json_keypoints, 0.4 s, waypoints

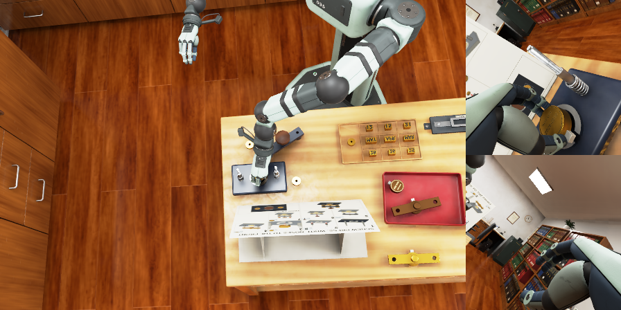R 501 -290 196, 58 47 -67, 61 29 74, 38, tips 12 14 104, 20 65 105, 5 65 105, -8 34 56. L 624 126 60, 0 0 -100, -86 -52 0, 36, tips 13 -15 104, 20 -64 105, 5 -63 105, -9 -36 47. Base. Camera 895 516 1637, -16 -30 -94, -69 72 -11
{"right": {"points": [431.6, -346.3, 276.4, 483.6, -298.9, 174.9, 519.1, -281.9, 217.8], "thumb": [12.4, 13.9, 104.4], "index": [20.2, 64.8, 105.1], "middle": [5.2, 64.7, 105.2], "ring": [-8.4, 33.9, 55.9]}, "left": {"points": [624.0, 126.0, 179.9, 599.9, 111.1, 59.9, 648.2, 140.2, 59.9], "thumb": [13.2, -14.7, 104.5], "index": [19.9, -64.0, 105.3], "middle": [5.2, -63.3, 105.4], "ring": [-8.8, -35.8, 46.6]}, "base": [0.0, 0.0, 0.000]}

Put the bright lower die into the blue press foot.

{"right": {"points": [431.3, -346.3, 276.6, 483.3, -299.0, 175.1, 518.7, -282.0, 217.8], "thumb": [12.5, 13.7, 104.4], "index": [20.1, 63.9, 105.1], "middle": [5.2, 64.8, 105.2], "ring": [-8.3, 33.9, 56.0]}, "left": {"points": [626.7, 134.2, 174.1, 607.2, 117.7, 55.1, 643.4, 137.5, 53.5], "thumb": [15.4, -42.0, 96.6], "index": [19.0, -49.8, 102.2], "middle": [5.0, -49.2, 101.1], "ring": [-8.8, -35.9, 46.6]}, "base": [0.2, -0.1, 0.000]}
